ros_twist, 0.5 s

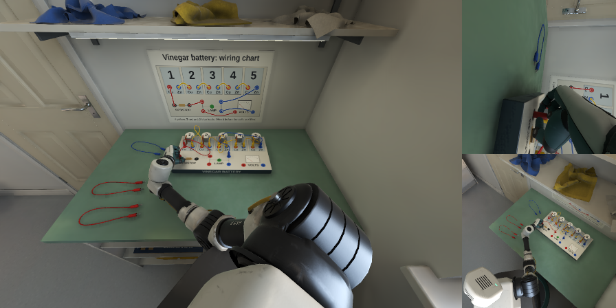R 591 -335 894, -1 -79 -61, 99 -8 9, 0, tips 15 36 106, 19 57 108, 7 45 63, -10 43 56, -22 42 51. Base. Head -50 45. Camera 50 -65 1484, 44 -54 -72, -77 -64 1

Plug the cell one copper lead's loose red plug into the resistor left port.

twist: {linear: {x: 0.002, y: -0.001, z: 0.020}, angular: {x: -0.01, y: 0.00, z: 0.00}}
gripper: {position: 0.000}
thumb: {thumb_x: -0.003, thumb_y: -0.025, thumb_z: 0.020}
index: {index_x: -0.005, index_y: 0.026, index_z: 0.018}
middle: {middle_x: 0.000, middle_y: -0.002, middle_z: 0.009}
ring: {ring_x: 0.000, ring_y: -0.002, ring_z: 0.005}
little: {little_x: 0.000, little_y: -0.002, little_z: 0.003}
cmd_vel: {linear: {x: 0.000, y: 0.000}, angular: {z: 0.000}}
head: {pan: 0.00, tilt: 0.00}
